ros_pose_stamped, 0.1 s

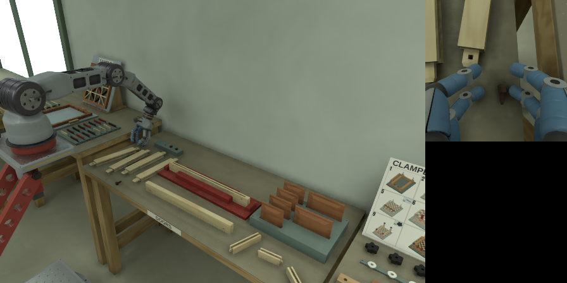R 746 138 25, -50 8 -86, 3 100 8, 38, tips 18 -27 147, 18 27 147, -18 27 146, -18 -26 146. Base. Camera -255 -1232 872, 69 56 -45, 63 -77 1
pose: {position: {x: 0.7464, y: 0.1384, z: 0.0254}, orientation: {x: -0.002, y: -0.965, z: -0.040, w: 0.259}}
gripper: {position: 0.0380}
thumb: {thumb_x: 0.0184, thumb_y: -0.0272, thumb_z: 0.1466}
index: {index_x: 0.0184, index_y: 0.0268, index_z: 0.1468}
middle: {middle_x: -0.0184, middle_y: 0.0271, middle_z: 0.1464}
ring: {ring_x: -0.0184, ring_y: -0.0262, ring_z: 0.1457}
base: {forward: 0.0000, left: 0.0000, turn_left: 0.000}

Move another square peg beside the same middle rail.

pose: {position: {x: 0.7464, y: 0.1385, z: 0.0224}, orientation: {x: -0.001, y: -0.965, z: -0.047, w: 0.259}}
gripper: {position: 0.0292}
thumb: {thumb_x: 0.0184, thumb_y: -0.0222, thumb_z: 0.1466}
index: {index_x: 0.0184, index_y: 0.0218, index_z: 0.1468}
middle: {middle_x: -0.0184, middle_y: 0.0221, middle_z: 0.1464}
ring: {ring_x: -0.0184, ring_y: -0.0232, ring_z: 0.1467}
